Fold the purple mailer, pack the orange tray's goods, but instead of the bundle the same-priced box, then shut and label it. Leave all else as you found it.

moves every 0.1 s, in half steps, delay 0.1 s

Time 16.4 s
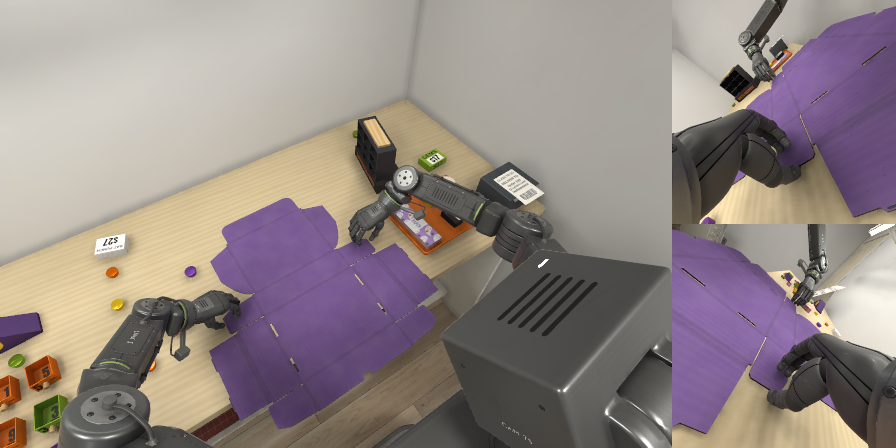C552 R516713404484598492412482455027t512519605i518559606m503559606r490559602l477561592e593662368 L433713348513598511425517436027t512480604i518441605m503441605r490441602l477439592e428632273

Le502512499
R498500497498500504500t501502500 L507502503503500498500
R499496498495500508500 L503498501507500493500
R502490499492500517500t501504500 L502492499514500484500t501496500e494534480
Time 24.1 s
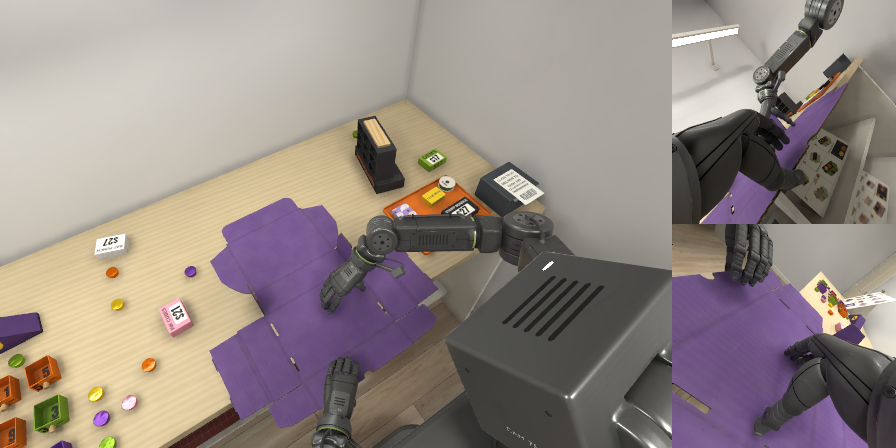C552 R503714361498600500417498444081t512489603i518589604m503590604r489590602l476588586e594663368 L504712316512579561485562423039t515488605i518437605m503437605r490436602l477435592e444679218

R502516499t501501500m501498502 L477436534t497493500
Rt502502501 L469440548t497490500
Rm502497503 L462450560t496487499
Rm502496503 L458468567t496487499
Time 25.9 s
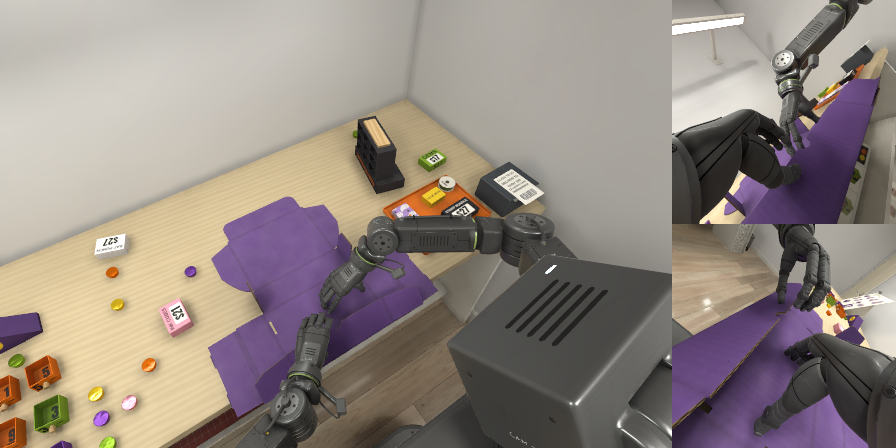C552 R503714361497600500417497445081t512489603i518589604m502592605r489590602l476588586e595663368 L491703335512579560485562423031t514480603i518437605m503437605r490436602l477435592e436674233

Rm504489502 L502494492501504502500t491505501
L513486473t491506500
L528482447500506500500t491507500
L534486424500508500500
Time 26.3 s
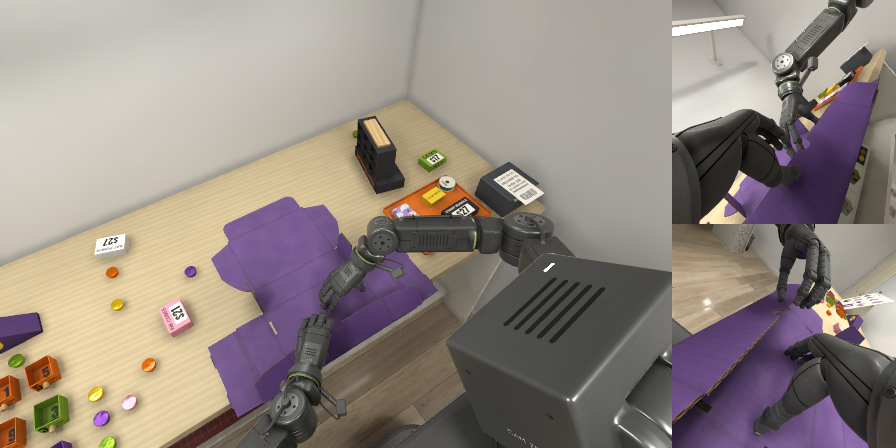C552 R502714361497600500417497445081t513489603i518589604m503592605r489590602l476588586e594663368 L491702334512579560484562423032t510481605i518437605m503437605r490436602l477435592e435673232

Rt502504501m503488503 L527498412502516499500t498505500
L503506415503526498500t501503500
Rm502487503 L473506427506538498500t503501500
Rt501505502 L448504436505548497500t506498500
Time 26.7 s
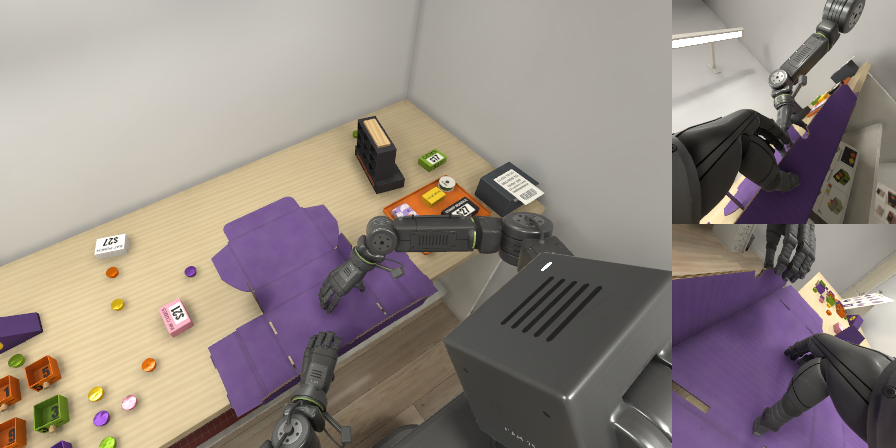C552 R502714361497600500417497445081t513488603i518589604m504592605r489590602l476588586e595663368 L495701322517578560479562425038t506487604i518437605m503437605r490436602l477435592e435669222

Rt501506502 L432504441503556498500t505497500
Rm502486503 L424506440500558500500
Rt502506502 L415506438500560500500
Rt502507502 L410502437503562498500
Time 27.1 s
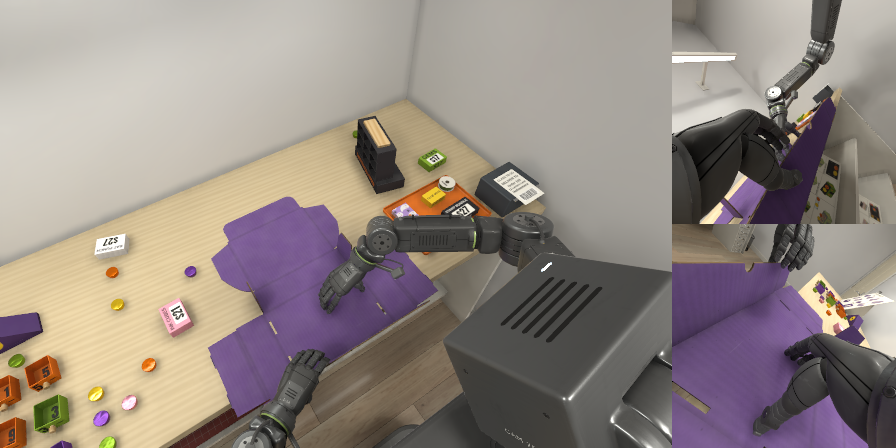C552 R502714361497600500417497445081t513489603i518589604m503591605r489590602l476588586e595663368 L487701313534576556461565435036t512485604i518437605m503437605r490436602l477435592e437662208

Rm503485503 L409494451505558497500
L417488477505546497500
L432484512503530498500
Rm502485502 L446480546
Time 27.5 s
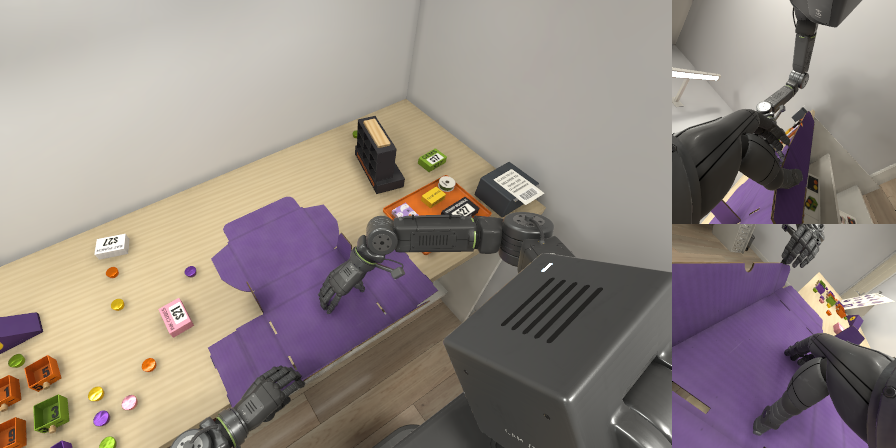C552 R502714361497600500417497445081t513489603i518589604m504591605r489590602l476588586e595663368 L474701304550575544443566451036t512485604i518437605m503437605r490436602l477435592e438661206

Rt501507502m502485502 L466480574500508500500
L486478590
Rm502484502 L509480596
Rt501508502 L534482594
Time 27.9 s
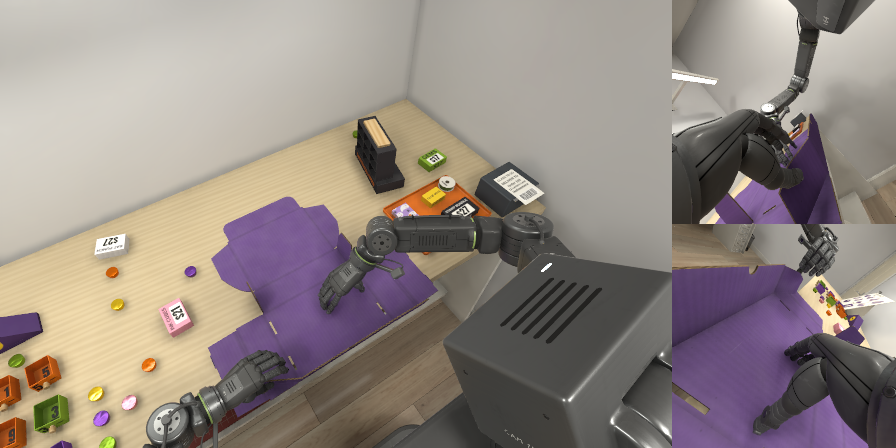C552 R502714361497600500417497445081t513490603i518589604m503591605r489590602l476588586e595663368 L467698313554574541440567456036t513485605i518437605m503437605r490436602l477435592e436667216

L555488583
L574494567t499499500
L582498547
L585502526
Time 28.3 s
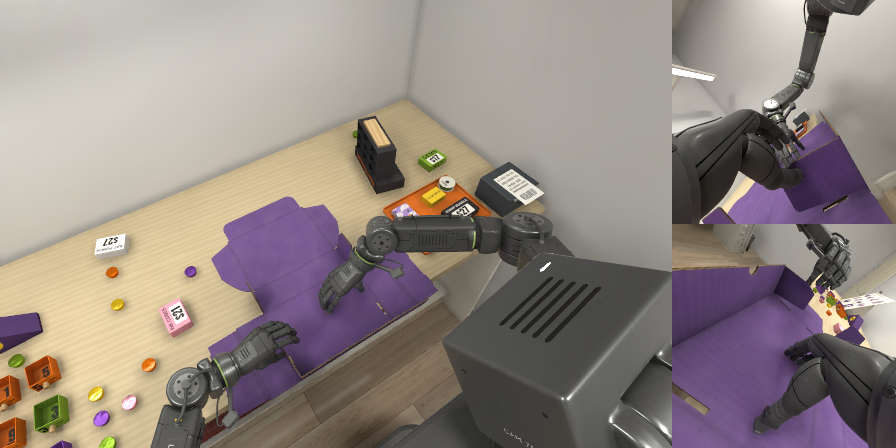C552 R502714361497600500417497445081t513490603i518589604m503591605r489590602l476588586e594663368 L473696326553574540440567456036t513485605i518437605m503437605r490436602l477435592e436673228

Rt500508501 L579504509
Rt500507501m502483502 L568508495e513518499
L556508488t500498500
Rt500506501 L549510483
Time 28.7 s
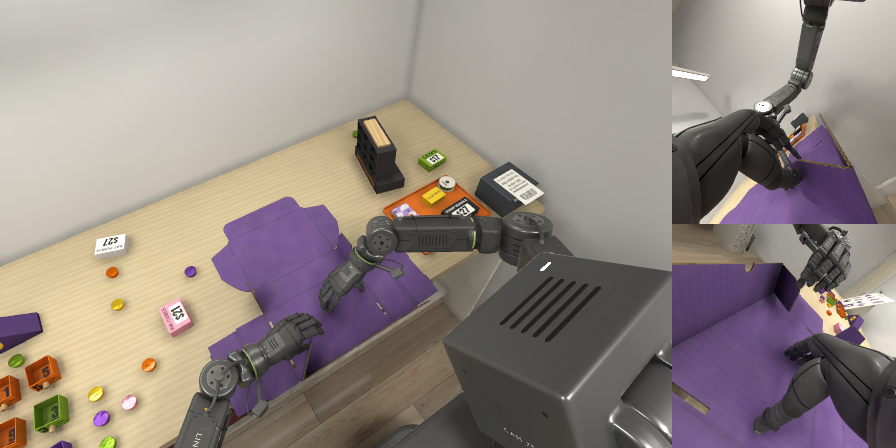C552 R502714361497600500417497445081t513490603i518589604m503591605r489590602l476588586e594663368 L485697329553574540440567456036t512485605i518437605m503437605r490436602l477435592e438676231

Rt500504500 L536506486
Rt499503500 L524504489
L503500498t501500500
Rm502482502 L483496506
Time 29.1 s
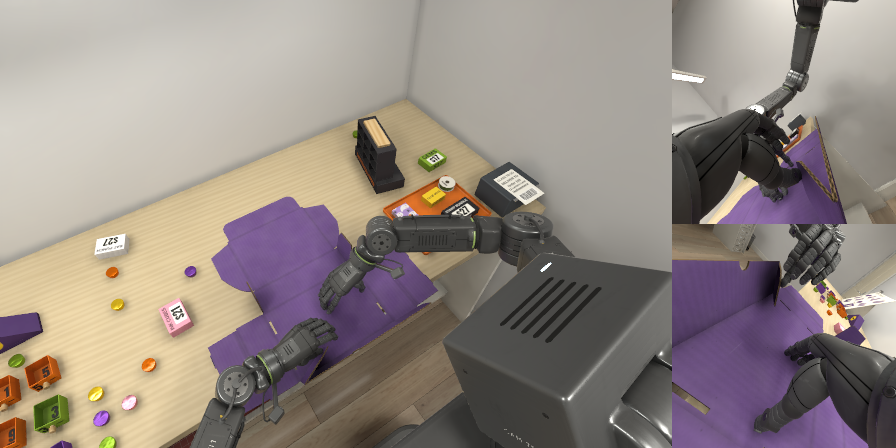C552 R502714361497600500417498445081t513491603i518589604m503591605r489590602l476588586e594663368 L492698327553574541440567456035t512484605i518437605m503437605r490436602l477435592e439677229

L454492513
Rm503482503 L424488515
L401484501
L391480477t501501500
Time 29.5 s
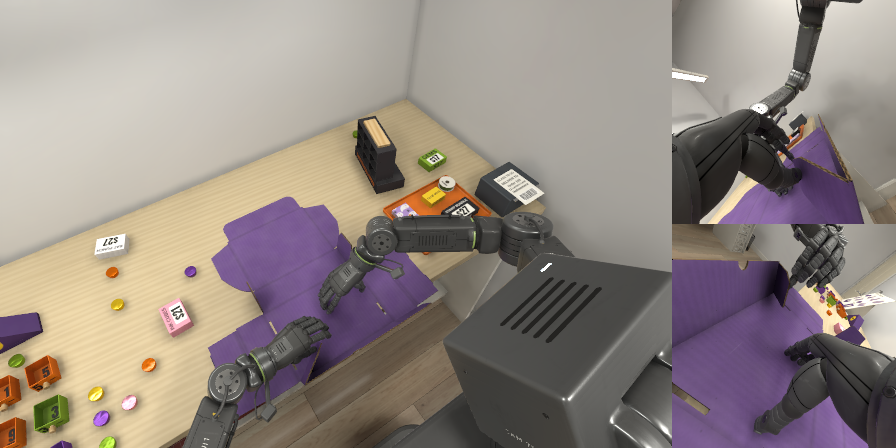C552 R502714361497600500417497445081t513490602i518589604m503590605r489590602l476588586e594663368 L486697328553574541440567456035t512484605i518437605m503437605r490436602l477435592e438677230

L390478449t500497500i500504500m500504500r500504500l500504500
L391484422498498501500t500496500
Rm502481502 L393502407497496502500t500496499i500501500m500501500
L394526401493492507500t501483496i500508499m500504499
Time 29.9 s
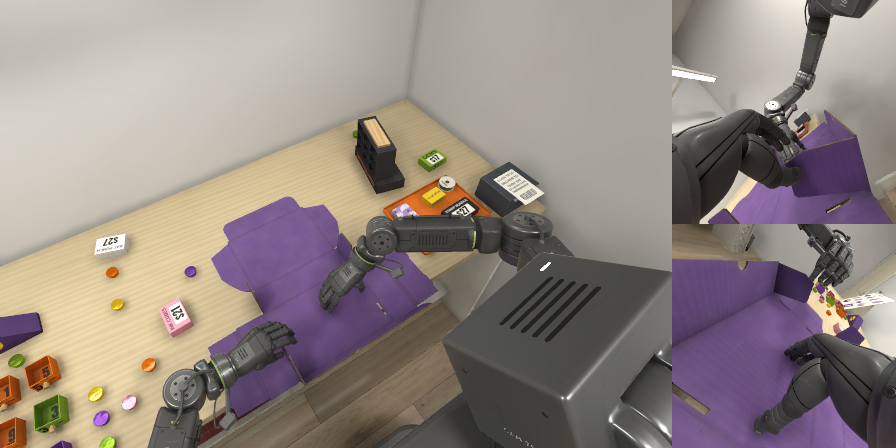C552 R502714361497600500417497445081t513490603i518589604m504590605r489590602l476588586e595663368 L469694323553574541440567456030t513482605i518439605m503440605r490439602l477438592e435670224

L397548402490490511500t500496500i500502500m500502500
L401562404488490515500t501488497i500507499m500505499e501450442
L416572416490490514500t499508502i500497501m500499501
L437584438490492511500m500498500
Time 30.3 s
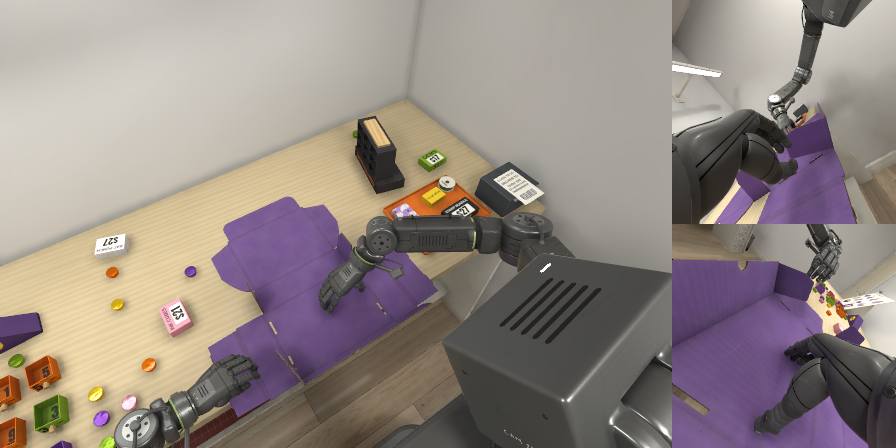C552 R502714361497600500417497445081t513490603i518589604m503590605r489590602l476588586e595663368 L452700307548578541440563450017t513472603i518444605m503443605r490440602l477439592e434661212

L464584462
L484576482i500499500m500499500
L503558498
L521534510
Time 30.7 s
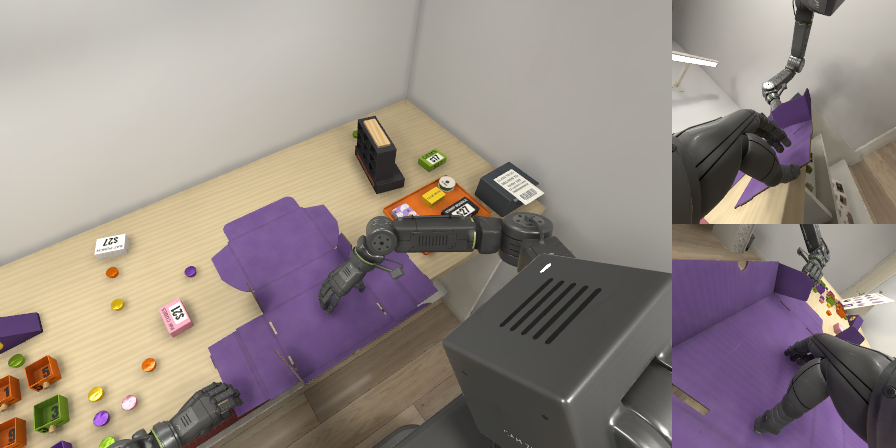C552 R502714361497600500417497445081t513490603i518589604m503590605r489590602l476588586e595663368 L443712299543581539440559446026t512479605i518441606m503441605r490440602l477439592e436662210

L533510519
L538490523
L533474519
L525458513
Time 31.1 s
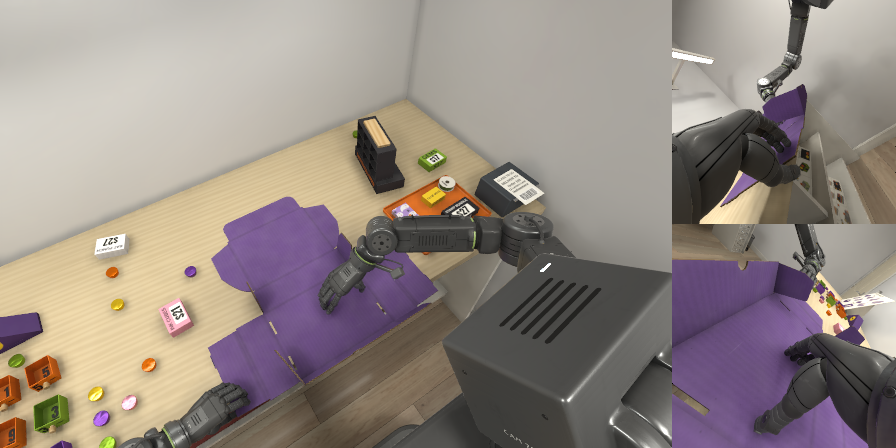C552 R502714361497600500417497445081t513490603i518589604m503590605r489590602l476588586e595663368 L447716301543582539439558446026t512480605i518441605m503441605r490440602l477439592e437665211

L517440508t501500500
L515424509
L524412515
L536404522
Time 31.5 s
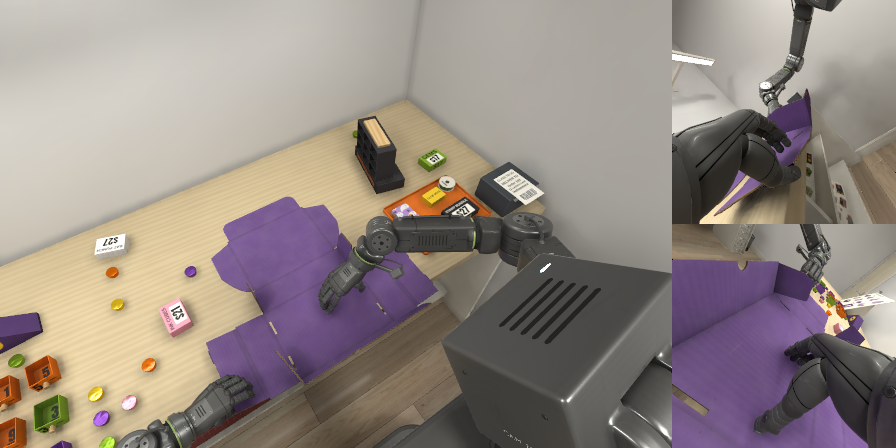C552 R502714361497600500417497445081t513490603i518589604m503590605r489590602l476588586e595663368 L450708303543582539439557445028t512481605i518441605m503441605r490440602l477439592e435660210

L553404530
L565408539t501498499
L578418548
L585430552t501496499
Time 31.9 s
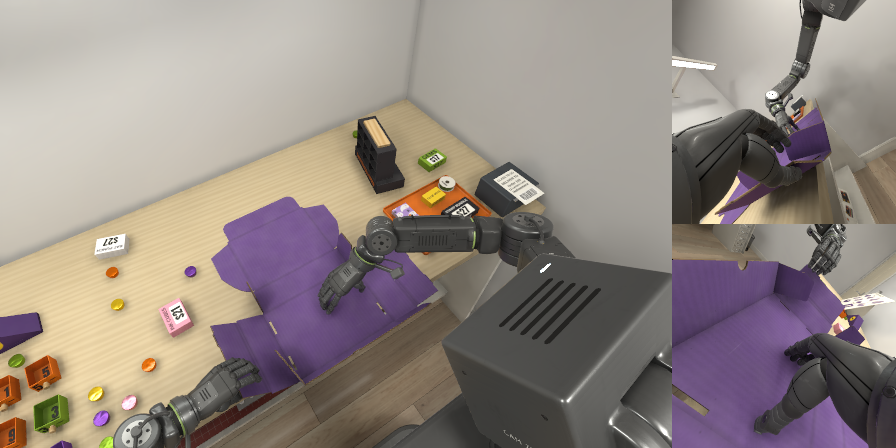C552 R502714361497600500417497445081t513490603i518589604m503590605r489590602l476588586e595663368 L456694307542582539439557445029t512482605i518441605m503441605r490440602l477439592e433653209

L592448555
L593464557
L588480553
L578496548
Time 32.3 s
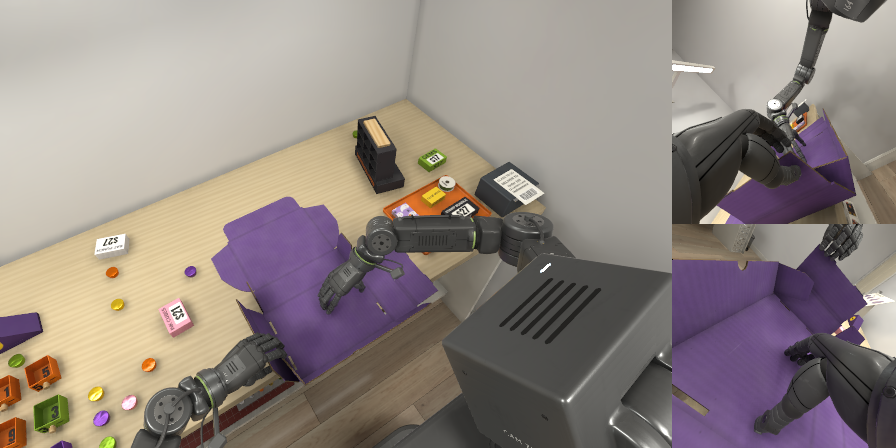C552 R502714361497600500417497445081t513490603i518589604m503590605r489590602l476588586e594663368 L470684315542582538439557445027t513480604i518441605m503441605r490440602l477439592e431656215

L566506541t500498500
L556512536
L542510525
Rm503481502 L527508516
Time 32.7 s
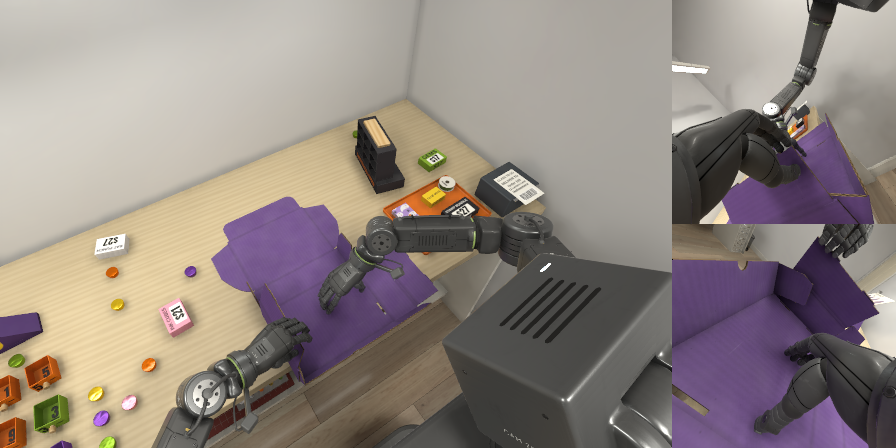C552 R502714361497600500417497445081t513490603i518589604m503590605r489590602l476588586e594663368 L480684322543582538439557445025t513479604i518441605m503441605r490440602l477439592e431662222

L514504508
hold
Lt501500500
hold
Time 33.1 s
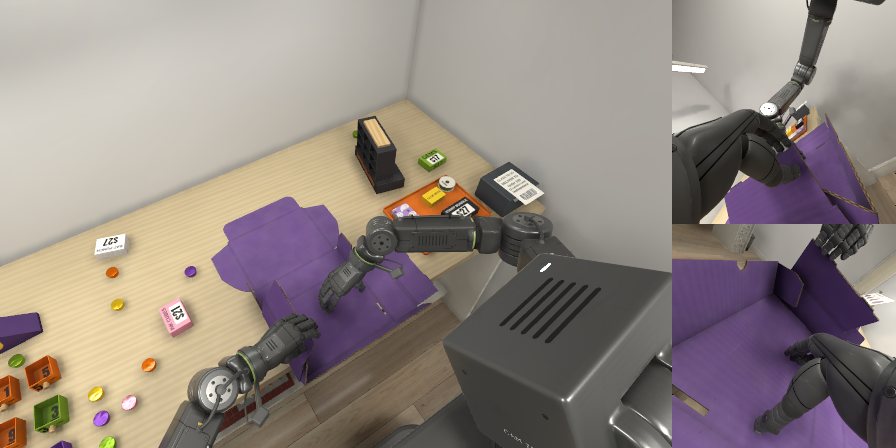C552 R502714361497600500417497445081t513490603i518589604m503590605r489590602l476588586e594663368 L483685324543582539439558445026t512479604i518441605m503441605r490440602l477439592e431664225

hold
Lt501500501
Rm502481502
L500500500
L492498495t501501500
L481494489
